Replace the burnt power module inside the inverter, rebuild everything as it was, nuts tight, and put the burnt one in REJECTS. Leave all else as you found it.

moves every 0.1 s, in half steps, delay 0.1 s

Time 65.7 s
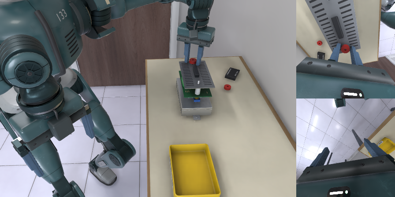C542 R455599319501600500567499574110e388554285 L535613421500600500423500564032e516573492

L500500500500608500500e499494504
L500500500500606500500
L500500500500606500500
L500500500500608500500
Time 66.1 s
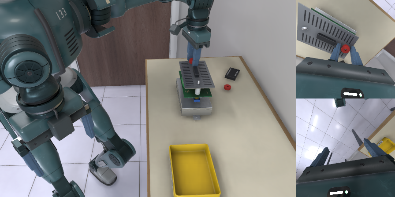C542 R455599319501600500567499574110e388553285 L535613421500600500491500600032e516572492

L500500500500606500500
L500500500498606499500
L500500500500608497500
L500500500501606498500
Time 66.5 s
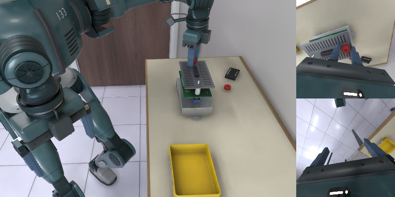C542 R455599319501600500567499574110e388553285 L535613421500600500564500577032e516572493

L500500500503606500500
L500500500500608500500
L500500500500606500500
L500500500500606500500
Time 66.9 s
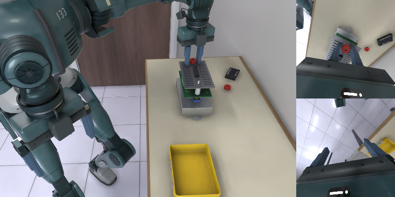C542 R455599319501600500567499574110e388553285 L535613421500600500600500509032e516573492

L500500500500606500500
L500500500500606500500
L500500500501608498500
Re499500502 L500500500501608498500e499492502
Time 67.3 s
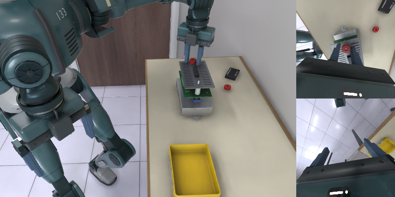C542 R455599319501600500567499574110e388553285 L535613421500600500577500436032e516573492

L500500500500608500500
L500498500498608499500
L499500502500608500500
L500500500500606500500
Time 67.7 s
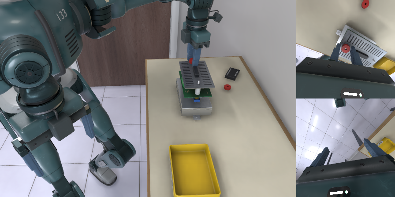C542 R455599319501600500567499574110e387553286 L535613421500600500509500400032e516572493

L502500501500606500500
L500500500501606498500
L500500500501606498500
L500500500500600500500
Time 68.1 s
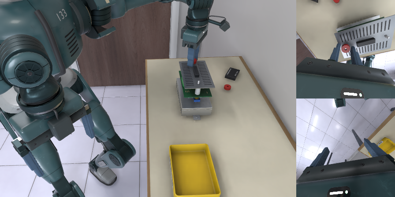C542 R455599319501600500567499574110e387553286 L535613421500600500436501423032e516572492

L500500500500564500500
hold
L500500500500504500500
hold
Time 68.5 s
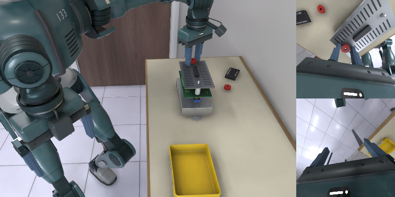C542 R455599319501600500567499574110e387553286 L535613421500600500417500444032e516572492

hold
L500500500500490500486
L501500498500476500500
L501500498500442500500
L498500499500408500500
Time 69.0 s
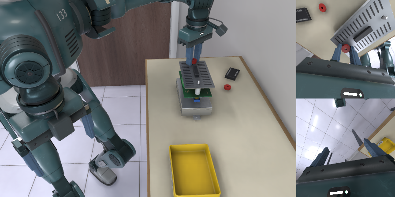C542 R455599319501600500567499574110e387553286 L535613422500600500425500434025e516572492

L500500500499390502500
L500500500499386502492
L500500500500386500500
L500500500500386500500
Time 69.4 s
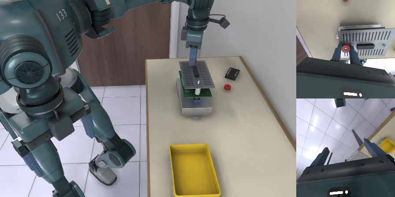C542 R455599319501600500567499574110e387553286 L535613421500600500495500400025e516573492

L500500500500386500500
L500500500500386500500
Re500502500 L500500500500388500500e497492503
L500500500500386500500
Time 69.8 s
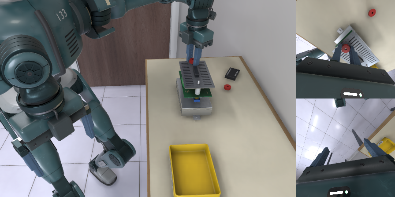C542 R455599319501600500567499574110e387553286 L535613421500600500570500429025e516572492

L499500502500386500500
L499500502499386502500
L499500502499388502500
L499500502500386500500
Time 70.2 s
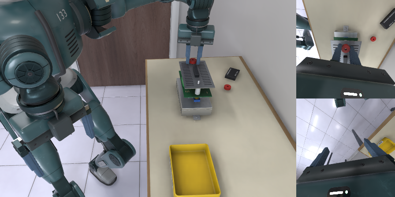C542 R455599319501600500567499574110e387553286 L535613421500600500600500504025e516572492

L499500502500386500500
L499500502499386502500
L499500502499386502500
L497500500499388502500
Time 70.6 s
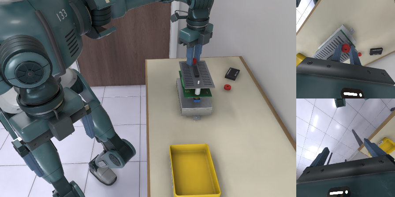C542 R455599319501600500567499574110e387553286 L536613421500600500564500577025e516572492

L497500500499388502500
L497500500499386502500
L497500500499386502500
L497500500499386502500
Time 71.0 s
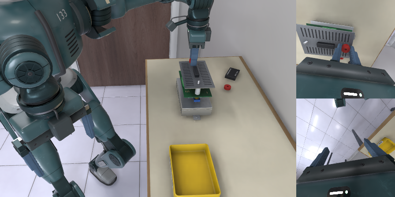C542 R455599319501600500567499574110e387553286 L536613421501600500486500599025e516572492

L497500500499386502500
L498500499499386502500
L498500499499388502500
L498500499499394502500e502494501
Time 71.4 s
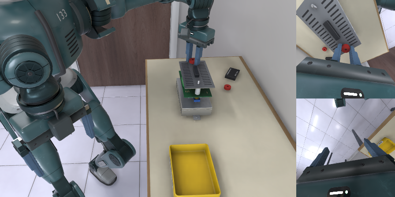C542 R455599319501600500567499574110e387553286 L535613421500600500417500556025e516573492

L498496499500434500500
L498494499500474500500
L498494499
hold
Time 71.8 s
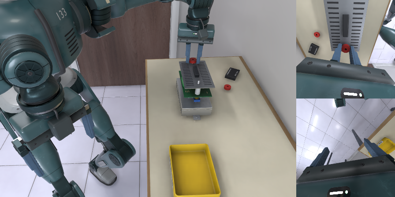C542 R455599319501600500567499574110e387553285 L535612421500600500402500519025e516572492

hold
hold
L498484499
L499470494500504500500
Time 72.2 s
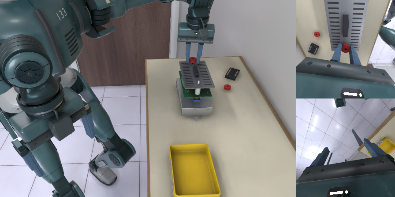C542 R455599319501600500567499574110e387553285 L535611421500600500402500519025e516572492

L500466469500522500500
Re499500502 L502472437500544500500e539498439
L506480401500568500500
L506484376500584500500
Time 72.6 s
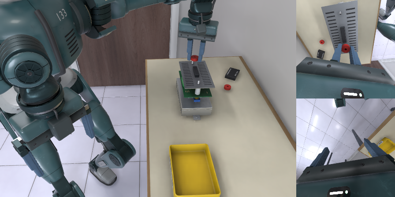C542 R455599319501600500567499574110e387553286 L536605409500600500412500547025e524572480

L505494364500592500500
Re498500499 L505506364498594499500e531488376
L503520366498594499500e520486377
L504536374498586499500e510500387
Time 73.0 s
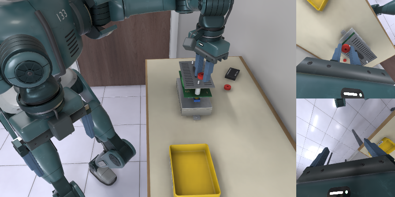C542 R455599319501600500567499574110e387553286 L537606380499600501462499592025e532570452

L504560400498568499500
L505578434498546499500
L504590470498524499500
L502598491
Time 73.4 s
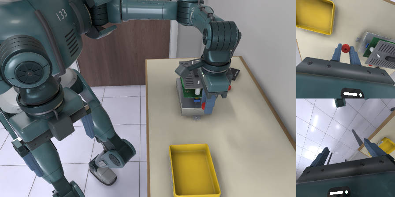C542 R455599319501600500567499574110e387553286 L537621365500600501498499600025e532576438

L500604500
L502600501
L502578501
L500546500
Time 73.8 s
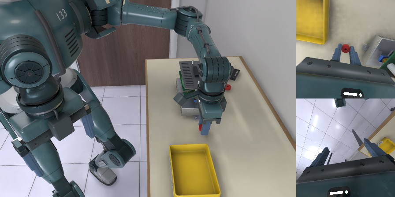C542 R455599319501600500567499574110e387553286 L537641365500600501499499600025e531585439

L500520500
hold
hold
L500500500500500500510
hold
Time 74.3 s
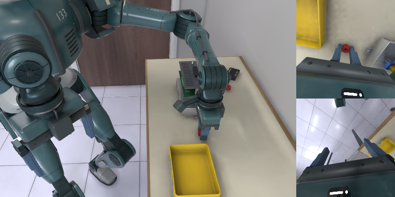C542 R455599319501600500567499574110e387553286 L537643365500600500498500600025e530586439

hold
hold
L500498500
L502480501
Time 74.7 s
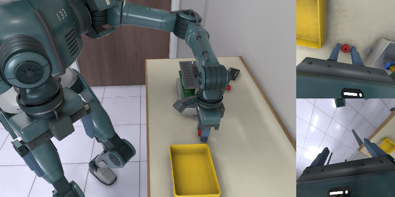C542 R455599319501600500567499574110e387553286 L537643365500600500499500600035e530586439

L500458500
L500432500
L499412502
L498402512500510500500
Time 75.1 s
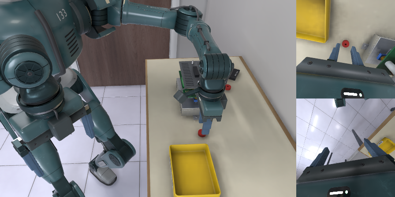C542 R455599319501600500567499574110e387553286 L537630365500600500498500600035e531581439

L499402523500524500500
L499408546500548500500
L498416566500570500500e503462554
L497434577500582500500e498470566
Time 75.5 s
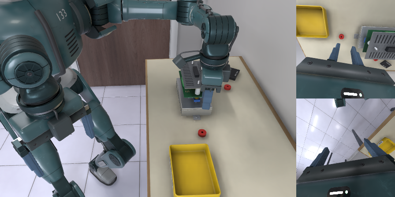C542 R455599319501600500567499574110e387553286 L537610374501600499531500595035e532573447

L496452581502586501500e493470572
L497470583502588501500e489478576
L497482583501590498500e485488575
L498494581501590498500e481498577
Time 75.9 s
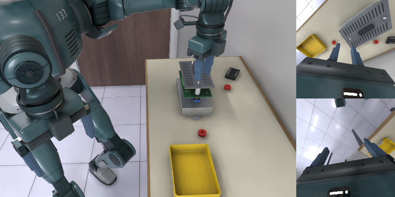C542 R455599319501600500567499574110e387553286 L536602391501600499582500557035e530568463

L498508578502586501500
L497528567502574501500
L497546552500558500500
L500546528500532500500
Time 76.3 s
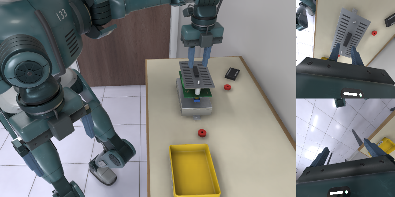C542 R455599319501600500567499574110e387553286 L536607406500600499600500507035e525571478

L500540510
L500528500
L501516498
L501506498
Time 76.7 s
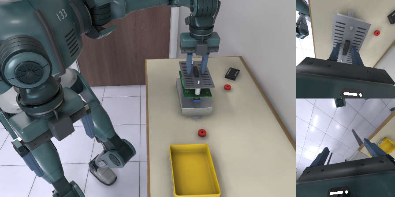C542 R455599319501600500567499574110e387553286 L536614407500600500600500502035e524572480

hold
hold
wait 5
L500500500500500500465
hold
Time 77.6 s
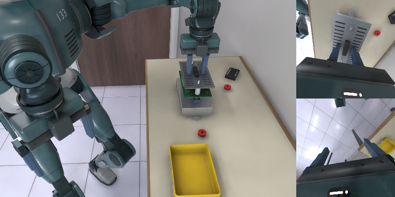C542 R455599319501600500567499574110e387553286 L536614407500600500600500502032e524572480

hold
hold
hold
hold
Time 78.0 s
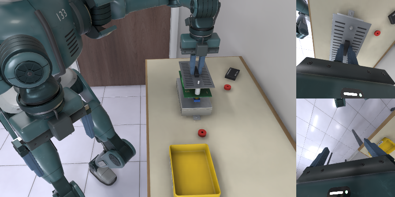C542 R455599319501600500567499574110e387553286 L536614407500600500600500502013e524572480

L500486500
L500462500
L500452516500482500500
L502462548501452498500
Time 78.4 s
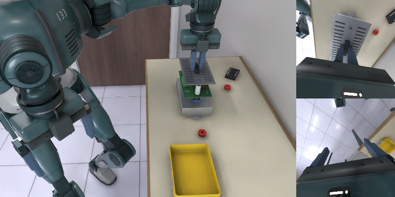C542 R455599319501600500567499574110e387553286 L536608408500600500600500507013e524571480

L504478578500426500500
L505492592500412500500
L505502595502406501500
L504508596502404501500
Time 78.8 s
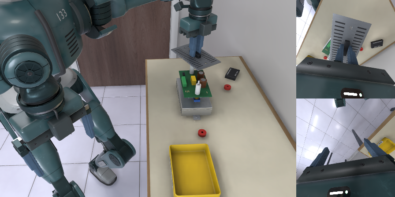C542 R455599319501600500567499574110e387553286 L537605426500600500578500563013e514570495

L504516596499404502500
L505524595500404500500e427498567
L505536586500414500500e432500555
L504552571500428500500e439500543
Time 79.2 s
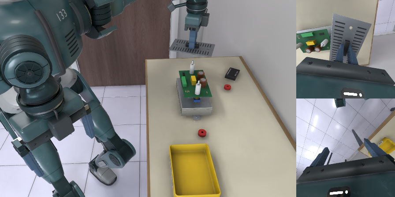C542 R455599319501600500567499574110e387553286 L538610446500600500520500598013e499570509

L503570547500452500500e455496530
L502586523500478500500e479500514
L502594504
L501602498
